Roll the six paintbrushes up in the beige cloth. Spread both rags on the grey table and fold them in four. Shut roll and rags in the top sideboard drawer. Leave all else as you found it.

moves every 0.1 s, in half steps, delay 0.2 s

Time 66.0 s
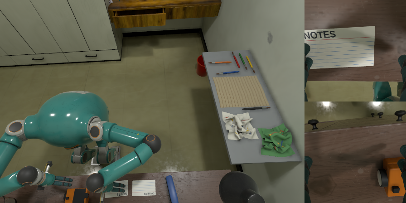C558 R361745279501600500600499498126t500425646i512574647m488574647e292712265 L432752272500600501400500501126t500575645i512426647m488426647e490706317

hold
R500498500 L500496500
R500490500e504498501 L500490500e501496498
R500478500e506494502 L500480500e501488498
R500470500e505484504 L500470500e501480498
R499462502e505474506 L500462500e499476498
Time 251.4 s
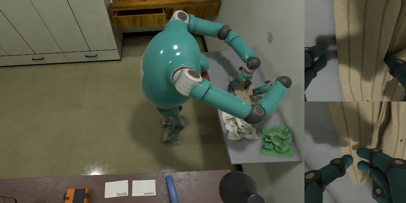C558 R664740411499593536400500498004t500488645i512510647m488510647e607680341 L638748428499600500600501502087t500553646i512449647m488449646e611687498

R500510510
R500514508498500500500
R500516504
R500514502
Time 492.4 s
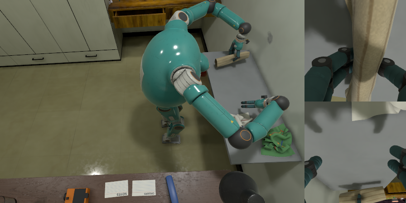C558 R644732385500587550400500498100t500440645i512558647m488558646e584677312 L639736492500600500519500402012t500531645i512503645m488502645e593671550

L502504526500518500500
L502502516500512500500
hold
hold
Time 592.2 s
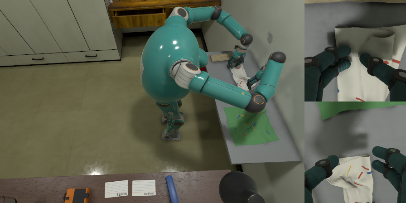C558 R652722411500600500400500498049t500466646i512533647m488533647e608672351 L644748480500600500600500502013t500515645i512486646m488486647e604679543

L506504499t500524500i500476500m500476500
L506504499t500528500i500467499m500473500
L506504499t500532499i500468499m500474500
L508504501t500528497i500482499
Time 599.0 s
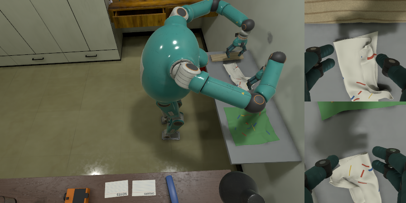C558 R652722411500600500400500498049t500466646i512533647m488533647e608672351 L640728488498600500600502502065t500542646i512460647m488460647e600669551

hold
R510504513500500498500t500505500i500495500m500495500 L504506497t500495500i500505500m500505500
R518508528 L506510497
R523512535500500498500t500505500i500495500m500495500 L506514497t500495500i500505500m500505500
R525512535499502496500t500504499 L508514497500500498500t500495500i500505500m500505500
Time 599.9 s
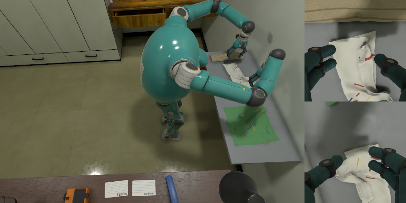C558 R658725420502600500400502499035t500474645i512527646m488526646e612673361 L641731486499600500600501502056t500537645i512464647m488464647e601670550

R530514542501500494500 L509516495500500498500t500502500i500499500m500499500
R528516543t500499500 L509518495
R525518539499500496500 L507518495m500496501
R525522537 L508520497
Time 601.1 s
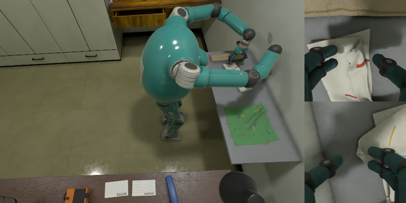C558 R673738442507600500400507499036t500473645i512526647m488527647e616677391 L647742484500600500600500502052t500535645i512466646m488466647e603676545

R498510498 L500506500
R498518500 L500512500
R498522500 L500514500
R498520500500500502500 L500514500
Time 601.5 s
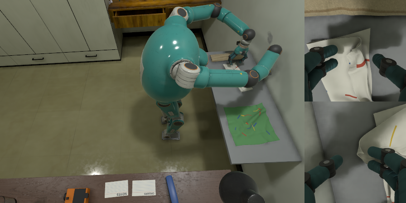C558 R673738442507600500400507499036t500473645i512526647m488527647e616677390 L647743484500600500600500502052t500535645i512466646m488466647e603677545

R498522498 L500514500
R498524500 L502514500498500500500
R500522500 L502514498
R500518500502500502500 L500512498
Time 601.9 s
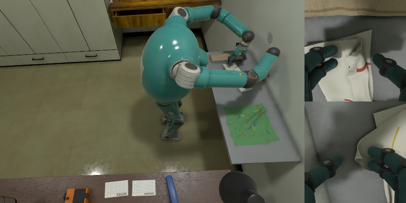C558 R673743442506600500400506499036t500473645i512526647m488527647e615679391 L647746484500600500600500502052t500535645i512466646m488466647e603678544

R498510500
L500502500
hold
hold
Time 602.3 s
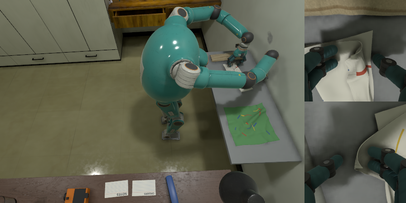C558 R673747442505600501400505499036t500473645i512526647m488527647e615681392 L647748484500600499600500502052t500535645i512466646m488466647e603680544

Lt500496501i500504501m500504500
Lm500505500
Lt500495500i500505500m500505500
Lt500495500i500506500m500506500
Lt500494500i500506500m500506500
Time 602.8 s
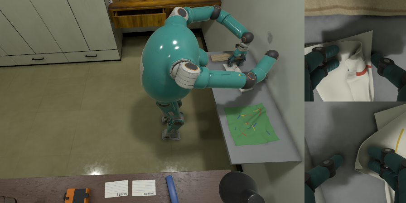C558 R672747442505600501400505499036t500473645i512526647m488527647e615681391 L647748484500600499600500502045t500531646i512469647m488469647e603680544

Lt500495500i500505500m500506500
Lt500495500i500505500m500506500
Lt500495500i500506500m500506500
Lt500495500i500505500m500506500
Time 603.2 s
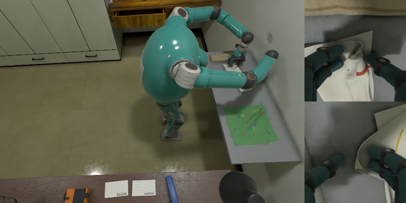C558 R672747442505600501400505499036t500473645i512526647m488527647e615681391 L647748484500600499600500502033t500525646i512475647m488476647e603680544

Lt500495500i500506500m500506500
Lt500495500i500506500m500506500
Lt500495500i500506500m500506500
Lt500495500i500506500m500506500
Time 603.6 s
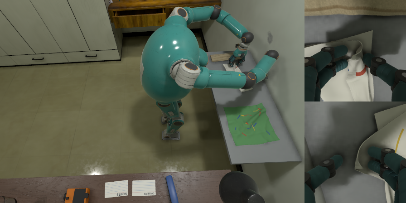C558 R672747442505600501400505499036t500473645i512526647m488527647e615681391 L647748484500600499600500502020t500519646i512482647m488482647e603680544

Lt500495500i500506500m500506500
Lt500495500i500506500m500506500
Lt500495500i500506500m500506500
Lt500495500i500506500m500506500
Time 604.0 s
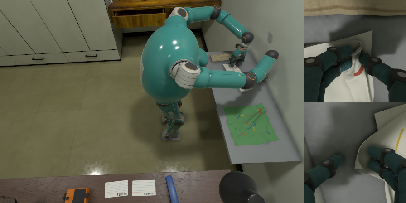C558 R672747442505600501400505499036t500473645i512526647m488527647e615681391 L647748484500600499600500502007t500513646i512489647m488489647e603680544

Lt500494499i500506499m500507499
Lt500494499i500507499m500507499
Lt500495499m500506499
Lt500490495i500508496m500508496
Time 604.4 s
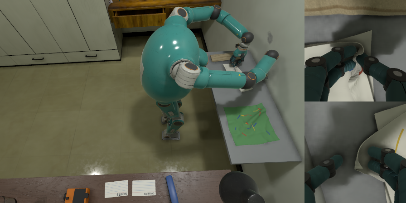C558 R672747442505600501400505499036t500473645i512526647m488527647e615681391 L647748484500600499600500502000t500510646i512494647m488494648e603680544

Lt500481491i500515493m500515493
Lt500475486i500519490m500520489
Lt500476487m500519490
hold
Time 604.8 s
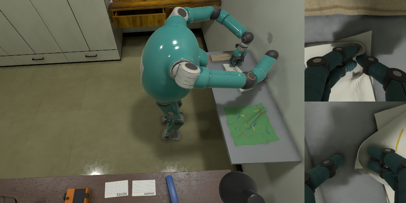C558 R672747442505600501400505499036t500473645i512526647m488527647e615681391 L647748484500600499600500502000t500509646i512495647m488496648e603680544

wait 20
Rt500505500i500495500m500495500
hold
Rt500505500i500495500m500495500
Rt500505500i500495500m500495500
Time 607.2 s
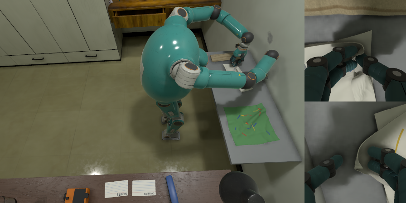C558 R672747442505600501400505499035t500474645i512526647m488526647e615681391 L647748484500600499600500502000t500509646i512495647m488496647e603680544

Rt500505500i500495500m500495500
Rt500505500i500495500m500495500
Rt500505500i500495500m500495500
Rt500505500i500495500m500495500
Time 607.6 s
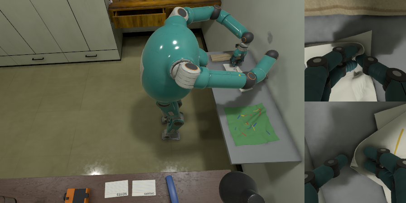C558 R672747442505600501400505499022t500480645i512519647m488519647e615681391 L647748484500600499600500502000t500509646i512495647m488496647e603680544

Rt500505500i500495500m500495500
Rt500505500i500494500m500495500
R502502500t500505500i500494500m500495500
R502504500t500505500i500494500m500494500
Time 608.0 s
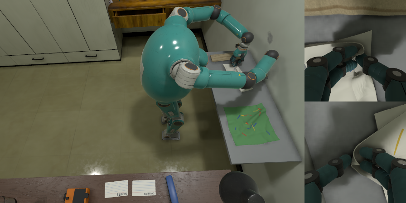C558 R672747442505600501400505499010t500486645i512514647m488514647e615681391 L647748484500600499600500502000t500509646i512495647m488496647e603680544

R500504500t500505500i500494500m500494500
R500506500t500505500i500494500m500494500
Rt500505500i500494500m500494500
R500506500t500506499i500494499m500494499
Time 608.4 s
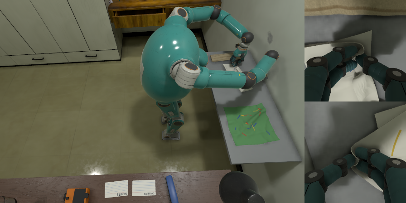C558 R673747442505600501400505499000t500492646i512507647m488508647e614681392 L647748484500600499600500502000t500509646i512495647m488496647e603680544

Rt500507497i500494498m500494498
Rt500516492i500488494m500488494
R502506498t500523487i500482491m500482491
R502504498t500524486i500481490m500481490
hold
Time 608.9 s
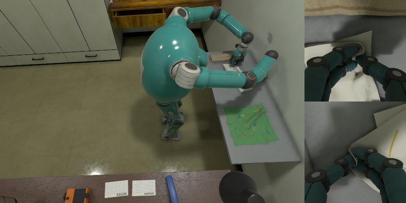C558 R672747442505600501400505499000t500494646i512504647m488504647e614681392 L646748484500600499600500502000t500509646i512495647m488496647e603680544

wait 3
R500504500
hold
hold
R500506500
hold
hold
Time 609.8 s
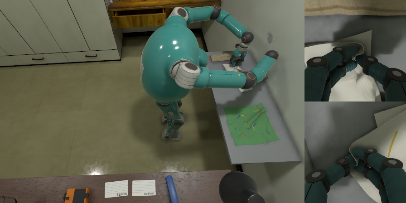C558 R673748442505600501400505499000t500495646i512504647m488503647e614681392 L647748484500600499600500502000t500509646i512495647m488496647e603680544

hold
hold
hold
R500504500
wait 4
R495496493 L500492500500500498500
R488486487500498498500 L498484502501500496500
R484478486 L498480502
R484476486500500498500 L496478501500500498500
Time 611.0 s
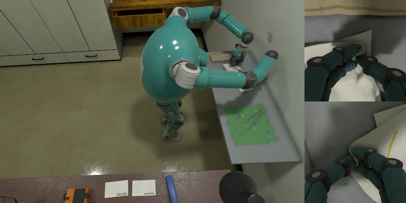C558 R672747442505600501400505499000t500495646i512504647m488502646e615681391 L647748484500600499600500502000t500509646i512495647m488496647e603679545

R484476484 L496478503499500496500
R484476484500500498500 L496478503501500496500
R482474486 L496476501
R482474486498500498500 L496474501500500498500
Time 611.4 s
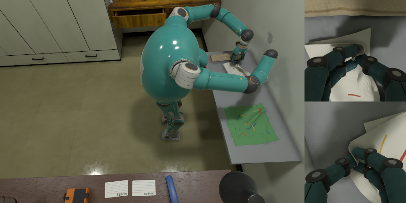C558 R669742439507600501400507498000t500495646i512504647m488502646e615680382 L646743484503600500600497502000t500509646i512495647m488496647e602677546

R482472488 L498472502499500496500
R484470488500500498500 L498470502501500496500
R485468490 L496468501501500496500
R485466490500500498500 L496468499499500496500
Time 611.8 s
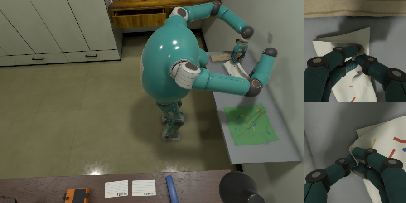C558 R665736436509600500400509498000t500495646i512504647m488502646e615678376 L645737484506600500600494502000t500509646i512495647m488496647e602674548

R483466490 L496466501499500496500
R483466490500500498500 L496466501499500496500
R483464490 L498464500499500496500
R483464490500500498500 L498464500501500496500
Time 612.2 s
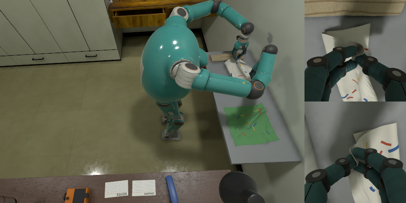C558 R661729434511599500401511498000t500495646i512504647m488502646e615674371 L645730484509600500600491502000t500509646i512495647m488496647e602670549

R485464490 L498464500501500496500
R485464490500500498500 L498464500499500496500
R487462492499500496500 L498462500499500496500
R487462494499500494500 L498462500501500496500
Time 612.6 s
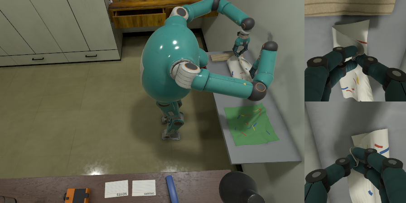C558 R658721431513599500401513498000t500495645i512504647m488502646e614671366 L645722484513599501599487502000t500509646i512495647m488496647e601666550

R491460495499500494500 L502460500501500494500
R494458497501500494500 L504460499501500492500
R494460497501500494500 L502460500501500492500
R494460497499500494500 L502460500499500494500
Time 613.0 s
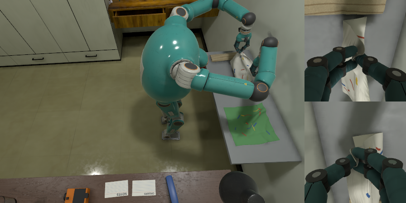C558 R655712430517599500401517498000t500495645i512504647m488502646e614666363 L645713484517599501599483502000t500509646i512495647m488496647e601662551

R496460499499500494500 L504460499499500494500
R496460499499500492500 L504460501501500492500
R496462497499500492500 L502460500501500492500
R494462497501500494500t500521488 L502462500501500494500e496474501
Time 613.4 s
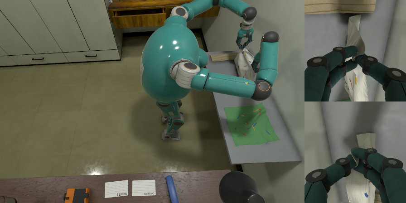C558 R654703430522598500402522498000t500495645i512504647m488502646e613662362 L645704484522598500598478502000t500509646i512495647m488496647e601657551

R492464497501500494500 L500464500499500494500
R488464498499500494500e497472492 L496466501499500494500
R486468498499500494500e495464491 L492470501501500494500
R484470498499500494500e495468491 L490470501501500494500
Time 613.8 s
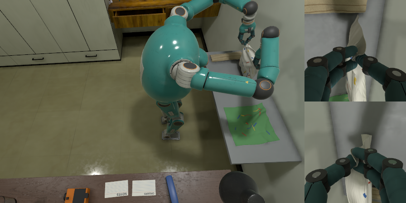C558 R653694429527596501404527498000t500496645i512504647m488502646e612657360 L646695484527596501596473502000t500509646i512495647m488496647e600652551

R482470498499500494500 L490468499501500492500
R482474498499500494500 L488474500499500494500
R482472498501500494500 L490472499499500494500
R482474498499500494500e491472491 L490474501501500494500
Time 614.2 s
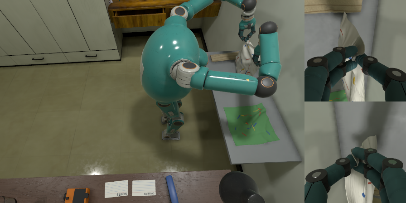C558 R649688429532595500405532498000t500496645i512504647m488502646e612651359 L644689484532595501595468501000t500509646i512495647m488496647e599649552

R484474498499500494500e489460491 L490476501501500494500
R486476498499500496500e491468493 L490476501
R490488499e496488497 L494488501500500498500
R498496498e498496498
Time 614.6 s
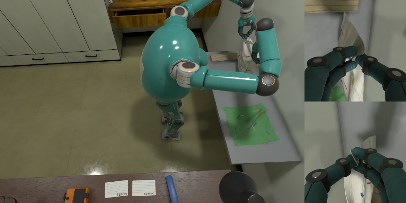C558 R645681429537593501407537498000t500496645i512504647m488502647e610645357 L642683484537593501593463501000t500509646i512495647m488496647e598646553

R500500500500500500500
hold
hold
hold
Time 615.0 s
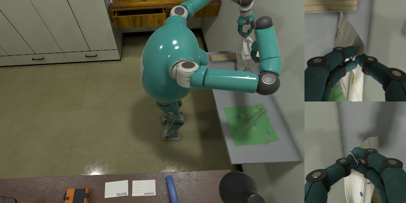C558 R644680429537593501407537498000t500496645i512504647m488502646e609643357 L641681484538593500593462501000t500509646i512495647m488496647e597645553

hold
hold
hold
hold
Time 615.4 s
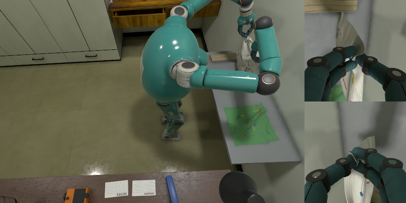C558 R644680429537593501407537498000t500496645i512504647m488502646e609643357 L641681484538593500593462501000t500509646i512495647m488496647e597645553

hold
hold
hold
hold
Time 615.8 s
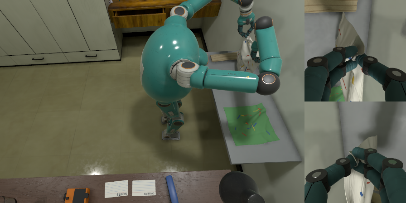C558 R644680429537593501407537498000t500496645i512504647m488502646e609643357 L641681484538593500593462501000t500509646i512495647m488496647e597645553

hold
hold
hold
hold
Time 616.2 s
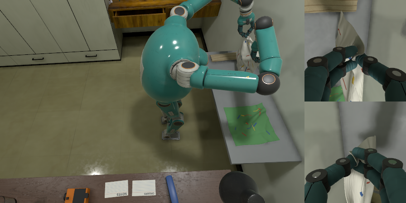C558 R644680429537593501407537498000t500496645i512504647m488502646e609643357 L641681484538593500593462501000t500509646i512495647m488496647e597645553

hold
hold
hold
hold
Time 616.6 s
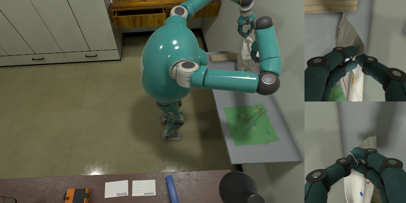C558 R644680429537593501407537498000t500496645i512504647m488502646e609643357 L641681484538593500593462501000t500509646i512495647m488496647e597645553

hold
R492502497 L492504499
R483504496 L483508496
R481504496 L479510497
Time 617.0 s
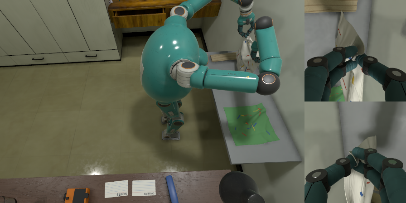C558 R644680429537593501407537498000t500496645i512504647m488502646e609643357 L641681484538593500593462501000t500509646i512495647m488496647e597645553

R479502497 L479512497500498500500
R479504497 L479512497
R479504497 L479512497
R477504495 L479512497
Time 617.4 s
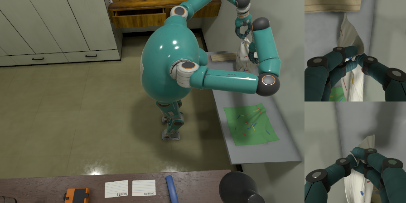C558 R640681428537593501407537498000t500496645i512504647m488502646e609643355 L637683483538592501592462502000t500509646i512495647m488496647e597646553

R477504495 L477512495
R477504497 L477512495
R477504497 L477514495
R475506495500500500500 L477514495
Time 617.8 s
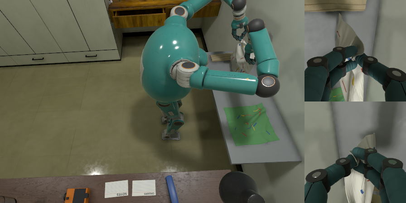C558 R635681427538593501407538498000t500496645i512504647m488502646e608643354 L633686482538592501592462502000t500509646i512495647m488496647e597647554

R475506495 L475514495
R475508497e497492494 L475514497
R475510497e495486495 L475514497
R474512499e493482495 L474514499
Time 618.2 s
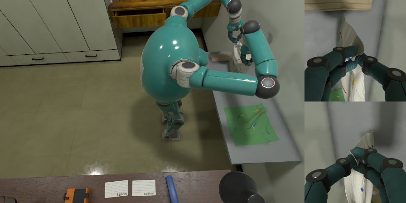C558 R630683426538593501407538498000t500496645i512504647m488502647e607643352 L627689481538592501592462502000t500509646i512495647m488496647e597647554

R472512500e494486499 L474512499
R474516499 L476516499500498502500
R478518499 L478518499
R484520500500500502500 L482520500500500502500
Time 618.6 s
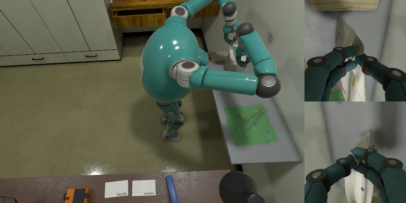C558 R624685426538593501407538498000t500496645i512504647m488502647e606640351 L622692480538592501592462502000t500509646i512495647m488496647e597648554

R490520499501500504500 L488522502501500504500
R498522500499500504500 L498524500501500506500
R508524499499500504500 L510524499
R518524500501500504500 L518522500501500504500
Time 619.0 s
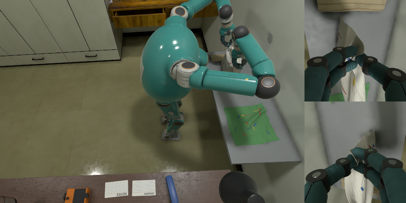C558 R620689426537593501407537498000t500496645i512504647m488502646e607642351 L618696480536593501593464502000t500509646i512495647m488496647e597650554

R522522501501500504500 L522522501501500504500
R524522501499500504500 L525520503501500504500
R526520501499500504500 L527518502499500504500
R526520501501500504500 L526518501
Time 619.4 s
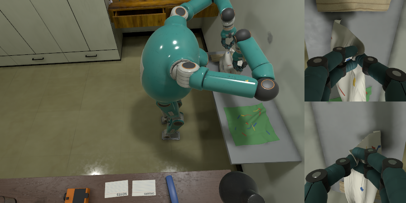C558 R623695426534594501406534498000t500496645i512504647m488502646e607646351 L621701480533594501594467502000t500509646i512495647m488496647e598654554

R524520499501500504500 L526520501500500502500
R524520499 L526520501501500504500e502506498
R526520501500500502500 L526520501
R526520501500500502500 L524520501500500502500
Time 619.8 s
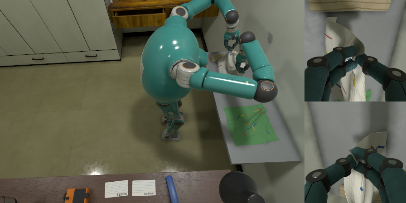C558 R629699426530595501405530498000t500496645i512504647m488502646e608649351 L627706481531595501595469502000t500509646i512495647m488496647e599657554

R524522501501500504500 L524522501
R524522501 L524520501498500502500
R524520501500500502500 L524520501499500504500
R524520501 L524520501
